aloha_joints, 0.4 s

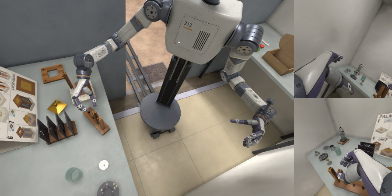R joints 0 37 11 105 64 -55 35, 553 -333 194, 28 71 -64, 93 -36 0, 26, tips 15 26 125, 21 67 125, 5 67 126, -13 68 122, -28 70 109. L joints -23 14 44 113 116 -62 -13, 384 360 257, 43 -88 -19, -85 -34 -40, 96, tips 15 12 123, 21 -106 124, 4 -106 125, -13 -107 122, -28 -104 102. Torso joints 788. Base. Camera 783 -21 855, -52 -10 -85, -38 92 12
[-0.409, 0.252, 0.771, 1.970, 2.017, -1.090, -0.231, 1.00, 0.015, 0.012, 0.123, 0.021, -0.106, 0.124, 0.004, -0.106, 0.125, -0.013, -0.107, 0.122, -0.028, -0.104, 0.102, 0.004, 0.651, 0.192, 1.835, 1.113, -0.955, 0.617, 0.27, 0.015, 0.026, 0.125, 0.021, 0.067, 0.125, 0.005, 0.067, 0.126, -0.013, 0.068, 0.122, -0.028, 0.070, 0.109, 0.788, 0.000, 0.000, 0.000]

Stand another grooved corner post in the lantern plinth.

[-0.409, 0.252, 0.771, 1.970, 2.017, -1.090, -0.231, 1.00, 0.015, 0.012, 0.123, 0.021, -0.106, 0.124, 0.004, -0.106, 0.125, -0.013, -0.107, 0.122, -0.028, -0.104, 0.102, 0.006, 0.601, 0.141, 1.787, 1.076, -0.897, 0.579, 0.21, 0.015, 0.032, 0.125, 0.021, 0.063, 0.126, 0.004, 0.062, 0.126, -0.013, 0.062, 0.122, -0.028, 0.064, 0.109, 0.788, 0.000, 0.000, 0.000]
